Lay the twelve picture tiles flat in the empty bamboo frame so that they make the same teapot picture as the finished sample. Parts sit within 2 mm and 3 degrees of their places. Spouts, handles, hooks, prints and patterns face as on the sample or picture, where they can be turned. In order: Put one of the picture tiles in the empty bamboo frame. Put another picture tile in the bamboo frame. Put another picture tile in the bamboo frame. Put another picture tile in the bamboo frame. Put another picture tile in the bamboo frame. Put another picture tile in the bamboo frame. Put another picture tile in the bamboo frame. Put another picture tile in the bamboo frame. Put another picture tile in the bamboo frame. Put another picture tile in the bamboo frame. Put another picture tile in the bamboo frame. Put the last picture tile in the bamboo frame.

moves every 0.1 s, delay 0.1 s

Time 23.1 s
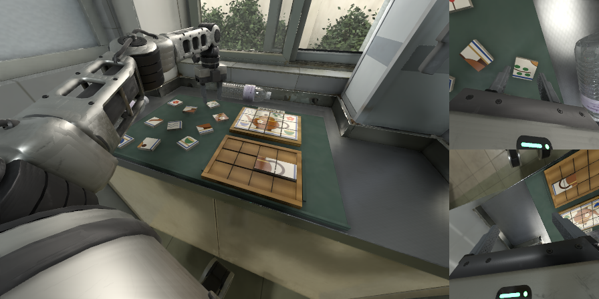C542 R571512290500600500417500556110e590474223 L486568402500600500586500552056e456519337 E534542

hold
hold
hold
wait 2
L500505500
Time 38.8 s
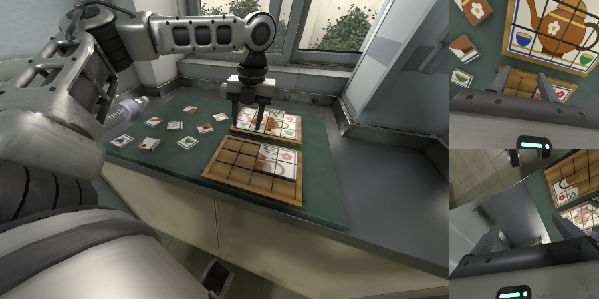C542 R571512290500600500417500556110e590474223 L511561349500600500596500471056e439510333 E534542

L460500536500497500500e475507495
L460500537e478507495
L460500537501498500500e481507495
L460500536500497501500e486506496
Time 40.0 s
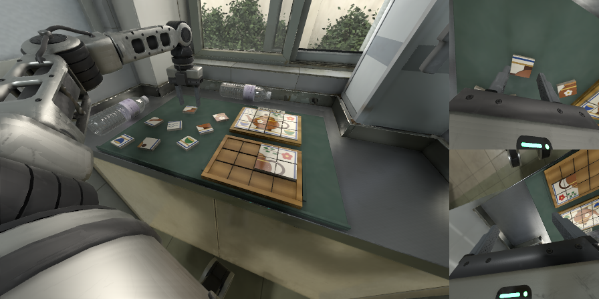C542 R571512290500600500417500556110e590474223 L465567390500600499598499481056e425518330 E534542

L500503500
L501501500
hold
hold
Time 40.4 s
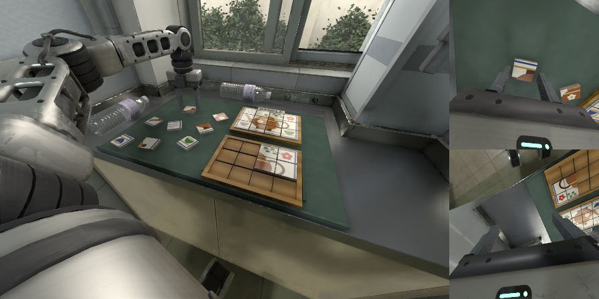C542 R571512290500600500417500556110e590474223 L465568390500600500598500482056e425518330 E534542

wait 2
L500505500
L500509501
L500508501
L500504500500500500486
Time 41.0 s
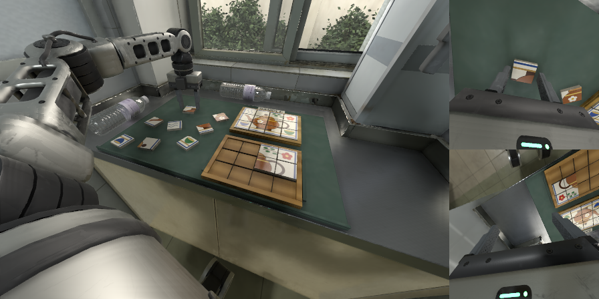C542 R571512290500600500417500556110e590474223 L465571390500600500598500482056e425519330 E534542

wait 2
L500500500500500500493
hold
L500500500500500500504
hold
L500498500
L500495500
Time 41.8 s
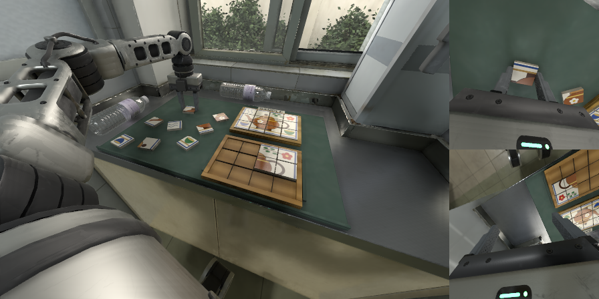C542 R571512290500600500417500556110e590474223 L465571390500600500598500482046e425519330 E534542

L502489498500497500500
L505484493500493500500
L512482481500483500500
L518483470500471500500e490492494
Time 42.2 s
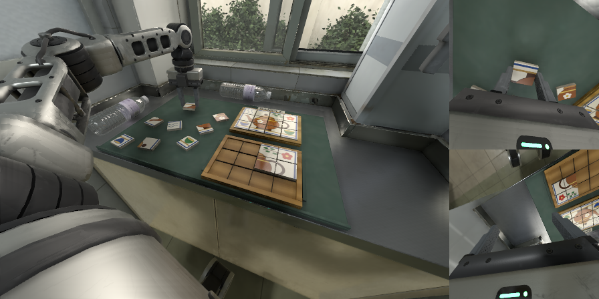C542 R571512290500600500417500556110e590474223 L467565386500600500600500495046e424518329 E534542

L524488462500463500500e490494494
L527494456499458500500e492497495
L528497454499455500500e496496497
L529499454499454500500e499494498
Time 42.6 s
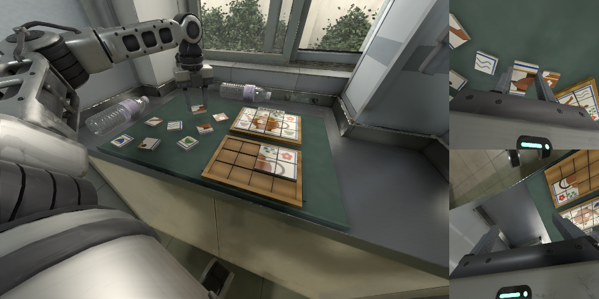C542 R571512290500600500417500556110e590474223 L479561368500600501584500554046e420516327 E534542

L530500454499455500500
L530500454499455500500
L529500453500455500500
L530500453500455499500e514487503
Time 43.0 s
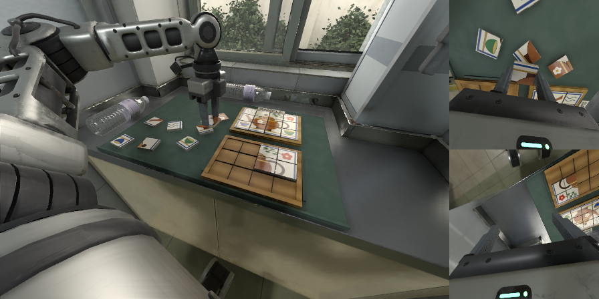C542 R571512290500600500417500556110e590474223 L492561347499600501532499595046e423513328 E534542

L530500454499454499500e520482503
L530500453499453500500e523477502
L530500452499453500500e529477502
L531500451499452499500e533478501
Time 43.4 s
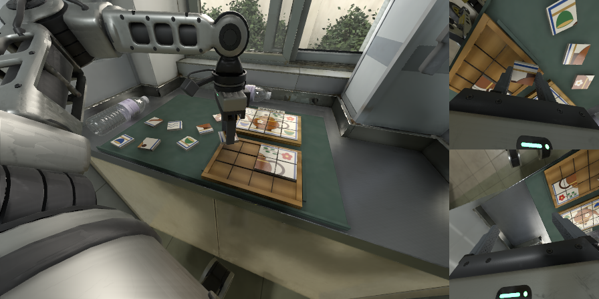C542 R571512290500600500417500556110e590474223 L505561327499600501463499593046e433503329 E534542

L532500451500451499500e539475498
L530501454500455500500e540475495
L526503460499461499500e537479493
L520505471499471499500
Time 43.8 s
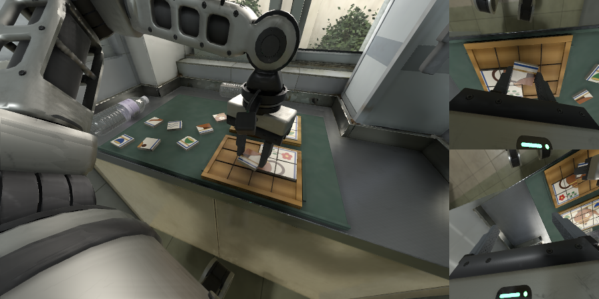C542 R571512290500600500417500556110e590474223 L517562307499600501413499550046e450493327 E534542

L512507483499483499500
L506508493499492499500
L502507498
L501505500
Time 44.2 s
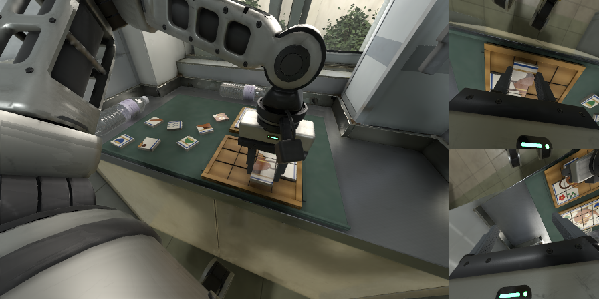C542 R571512290500600500417500556110e590474223 L520565302500600500406500535046e455492326 E534542

L500503500
L500502500
hold
hold
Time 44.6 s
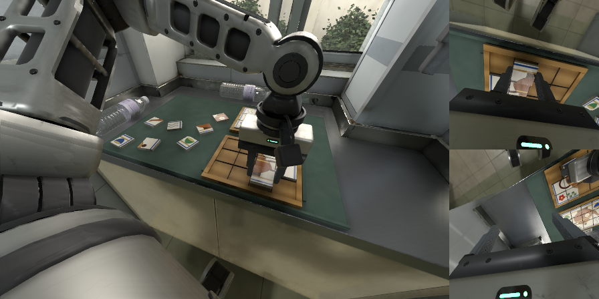C542 R571512290500600500417500556110e590474223 L521566302500600500406500535046e455492327 E534542

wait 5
L499503500
L499506499
L499506499
L500505500
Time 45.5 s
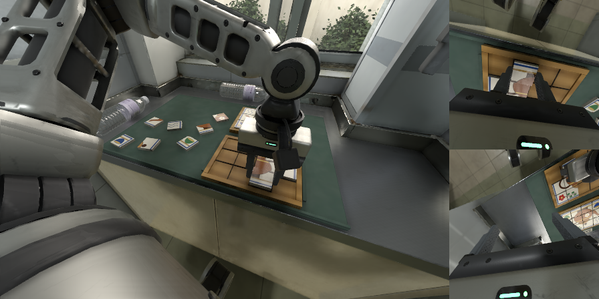C542 R571512290500600500417500556110e590474223 L520568302500600500406500535046e455493327 E534542

L500503500
L500502500500500500510
hold
hold
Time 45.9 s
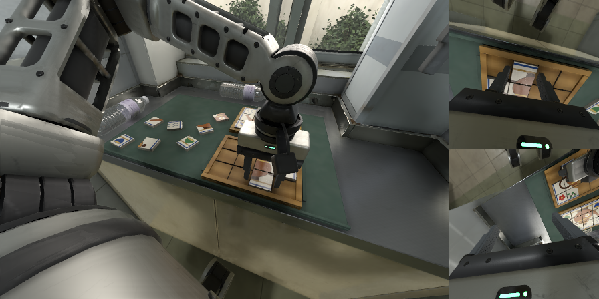C542 R571512290500600500417500556110e590474223 L520569302500600500406500535056e456493327 E534542

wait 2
L500498500
L500496500
L498492501
L494488503
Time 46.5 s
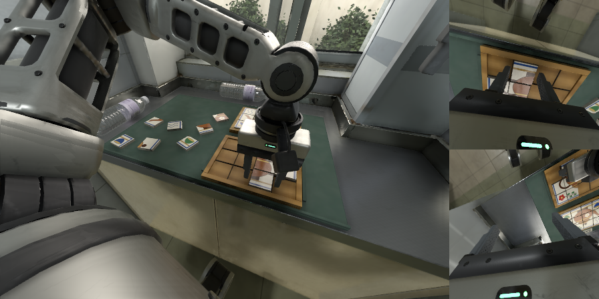C542 R571512290500600500417500556110e590474223 L520567302500600500406500535056e455493327 E534542

L484486506500501500500
L473487510
L463490514500502500500e456506496
L457495517500502501500
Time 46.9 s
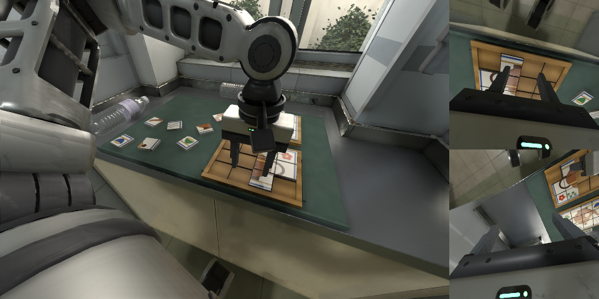C542 R571512290500600500417500556110e590474223 L509562306501600500407501537056e440494326 E534542

L454498517500502501500
L454500518500503500500
L453500518
L453500518501502501500
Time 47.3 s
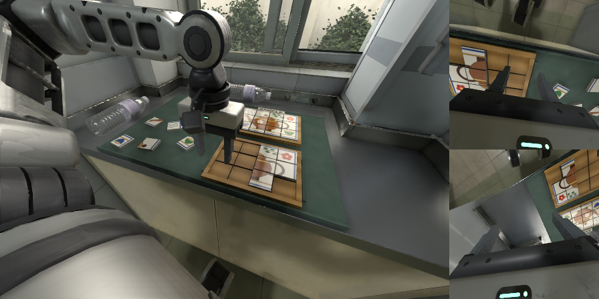C542 R571512290500600500417500556110e590474223 L488561314501600499408501540056e416507322 E534542

L453500518501502501500
L453501519500502501500
L453501519500503501500
L454500518
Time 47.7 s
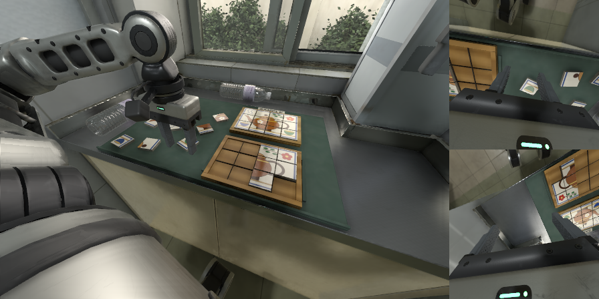C542 R571512290500600500417500556110e590474223 L468561322501600500410501543056e399525311 E534542

L458500516500502501500
L462500515500502501500
L465500515501502501500e488517480
L467500514e488506479
